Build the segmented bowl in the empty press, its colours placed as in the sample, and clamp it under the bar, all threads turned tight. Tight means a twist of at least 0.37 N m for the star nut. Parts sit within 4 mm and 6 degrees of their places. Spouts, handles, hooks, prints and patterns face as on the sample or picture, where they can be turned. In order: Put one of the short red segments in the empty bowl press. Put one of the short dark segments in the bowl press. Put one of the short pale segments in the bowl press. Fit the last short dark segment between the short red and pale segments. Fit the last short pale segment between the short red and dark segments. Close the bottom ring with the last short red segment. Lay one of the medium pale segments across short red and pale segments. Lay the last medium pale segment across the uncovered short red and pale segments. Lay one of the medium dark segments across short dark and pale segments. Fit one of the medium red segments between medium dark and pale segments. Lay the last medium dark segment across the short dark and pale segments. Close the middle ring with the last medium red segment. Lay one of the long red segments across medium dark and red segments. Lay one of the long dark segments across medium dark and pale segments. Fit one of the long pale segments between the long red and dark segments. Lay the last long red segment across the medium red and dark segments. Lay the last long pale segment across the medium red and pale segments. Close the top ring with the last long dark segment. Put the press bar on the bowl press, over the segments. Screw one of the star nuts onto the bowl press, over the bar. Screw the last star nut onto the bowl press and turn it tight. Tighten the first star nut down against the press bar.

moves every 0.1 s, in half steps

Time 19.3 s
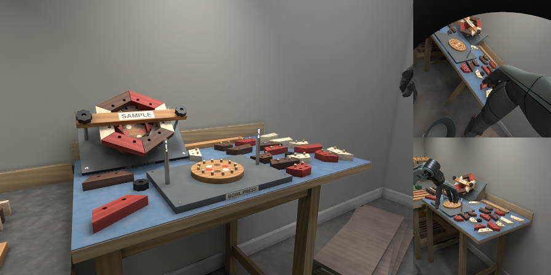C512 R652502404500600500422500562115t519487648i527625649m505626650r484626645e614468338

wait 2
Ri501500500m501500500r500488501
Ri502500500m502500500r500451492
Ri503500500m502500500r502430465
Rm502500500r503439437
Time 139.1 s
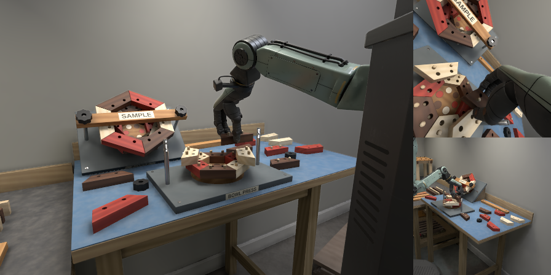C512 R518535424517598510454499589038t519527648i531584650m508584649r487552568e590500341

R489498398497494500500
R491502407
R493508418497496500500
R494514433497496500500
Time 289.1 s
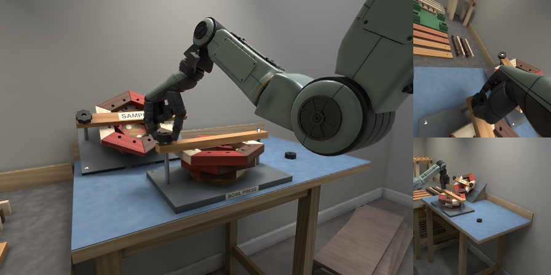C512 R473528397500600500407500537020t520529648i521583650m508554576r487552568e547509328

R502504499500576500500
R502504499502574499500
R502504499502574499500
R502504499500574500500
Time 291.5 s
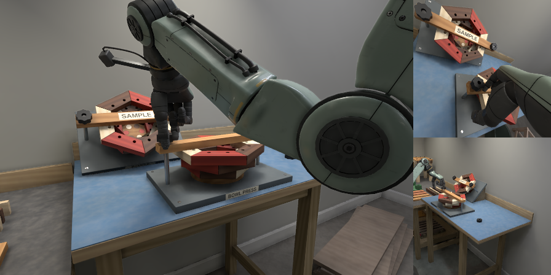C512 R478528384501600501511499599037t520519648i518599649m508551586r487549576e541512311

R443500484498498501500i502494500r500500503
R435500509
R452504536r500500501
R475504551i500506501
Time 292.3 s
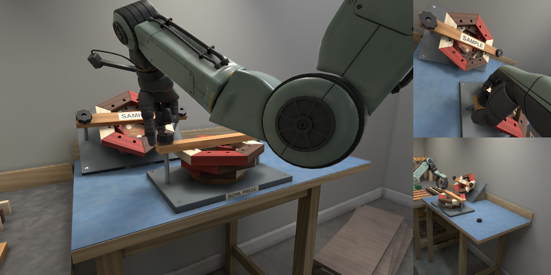C512 R470528394500600500510500600037t520519648i521597650m508553589r487548579e535508318

R550500483
R537498463i499498500
R513500453i500496500
R491502451i501494500
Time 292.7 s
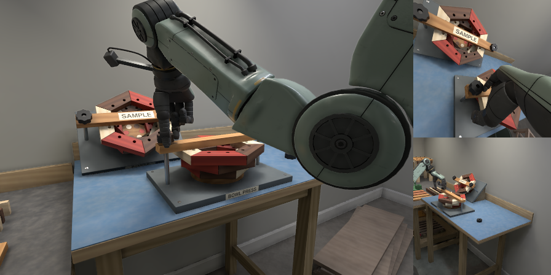C512 R479528388500600500511500599038t520519648i518600650m508553589r487548579e541512313

R467502460i502493500
R450500476i502491500
R437500502
R443504528i501501500
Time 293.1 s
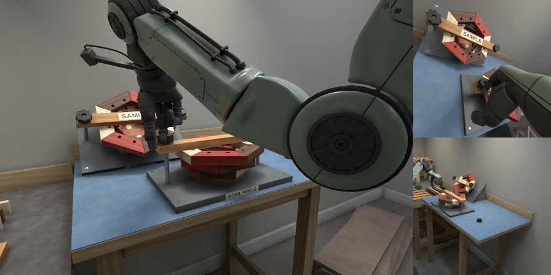C512 R471528382500600501511499599032t520519648i519587650m508552589r487548579e537510312

R468504546i501505500
R493502555i500507500
R520500550i499509501
R540500540i498510501
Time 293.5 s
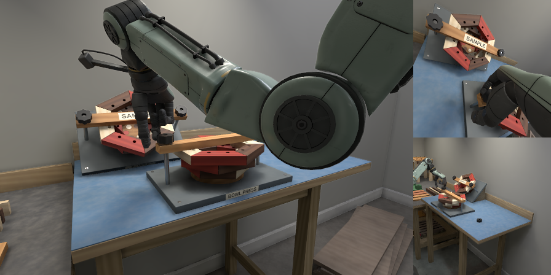C512 R467529392500600500510500600033t520519648i522589650m508553589r487548579e533507317

R555500517i497509500
R558500492
R544500469i498498499
R522498454i499497500
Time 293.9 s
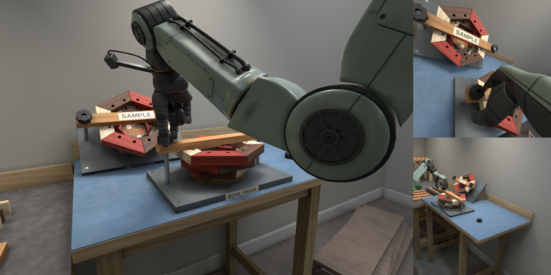C512 R478529391500600500510500599038t520519648i519599650m508553589r487548579e540511314

R494500451i500495500
R473502457i501495501
R455502472
R440502492i502494500
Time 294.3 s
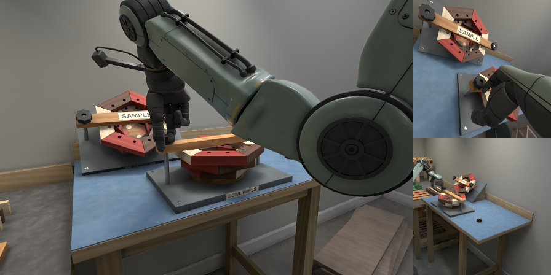C512 R475529382500600501512499599034t520519648i519591650m508553589r487548579e540512311

R440504518
R457504542i501504500
R486502555i500507501
R511500555i499508501
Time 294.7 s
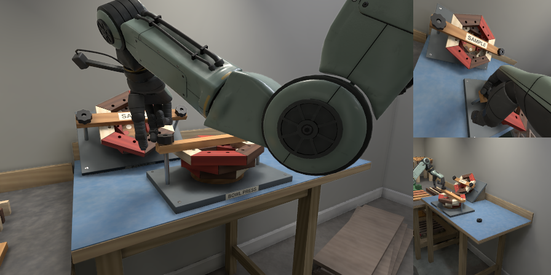C512 R466529388500600500510500599032t520519648i521587650m508552589r487548579e533508315

R534500542i498509501
R547500529i497509500
R539502523
R516500520
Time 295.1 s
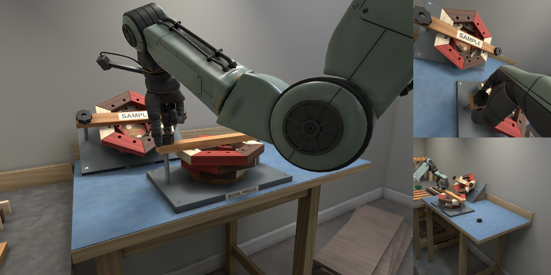C512 R473529396500600500510500599037t520519648i519597650m508553589r487548579e536509318

R501498514i500497500
Ri501496500
hold
hold
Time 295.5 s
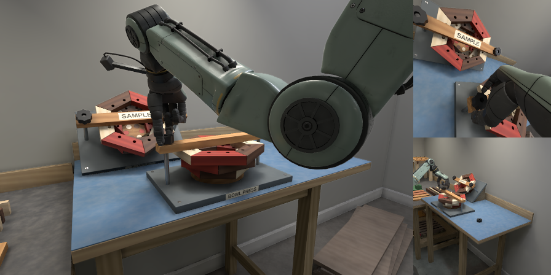C512 R473529397500600500511500599036t520519648i520594650m508553589r487548579e536508319

Ri500499500
hold
R500500497
R499500493
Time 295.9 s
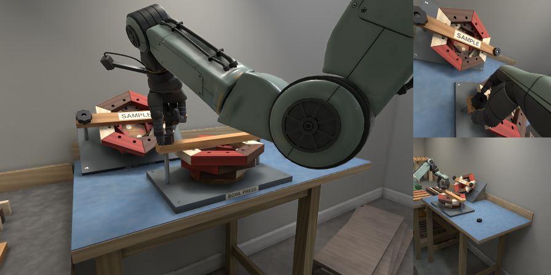C512 R473529397500600500511500599035t519519648i520593650m508553589r487548579e536508319

R509498482
R527498470
R533500461
R522502451
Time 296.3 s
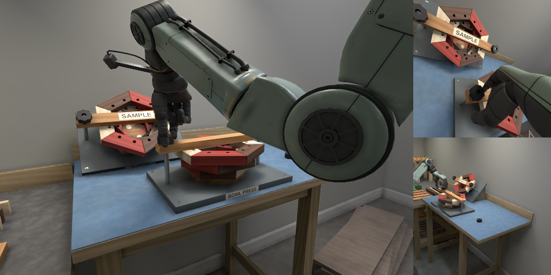C512 R478529391500600500511500599037t520519648i519598650m508553589r487548579e540511315

R500500449i500494500
R473500455i501493500
R456500471i502493500
R444500491i502495499
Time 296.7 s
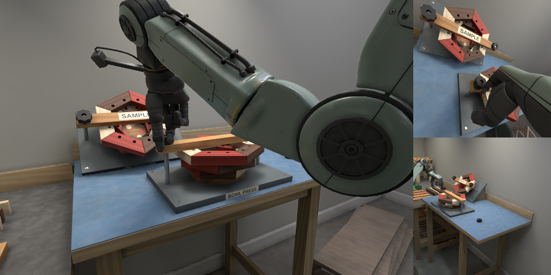C512 R475529382500600501511499599033t520519648i519589650m508552589r487548579e540512311

R446504513
R458504534i501504500
R479502548i500507501
R503500552i499507501
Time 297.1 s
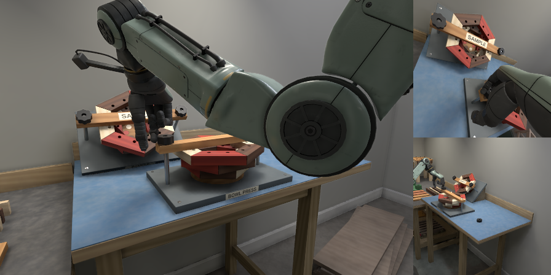C512 R466529387500600500510500599032t520519648i521587649m508553589r487548579e533508315

R525500547i498508501
R542500533i498508501
R556500512i497507500
R555500489i497501500
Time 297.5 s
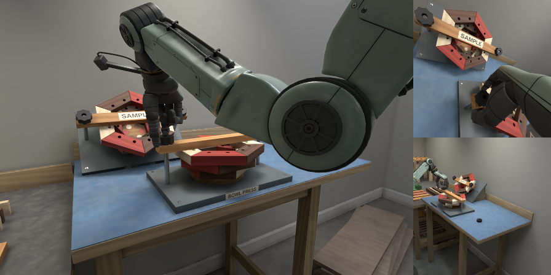C512 R473529394500600500510500600038t520519648i520598650m508553589r487548579e537509317

R542500469i498497500
R520500455i499496500
R495502453i501495500
R474502459i501495500
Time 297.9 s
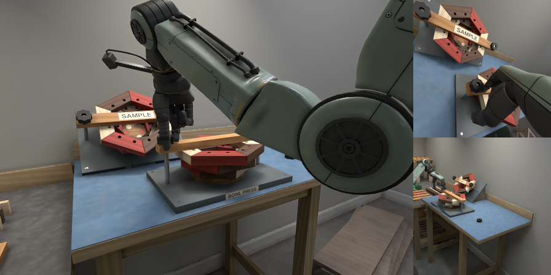C512 R478529386500600501511499599038t520519648i518598650m508553589r487548579e542512311

R459500472i502494500
R443500490i502494499
R442504514
R455504537i501503500
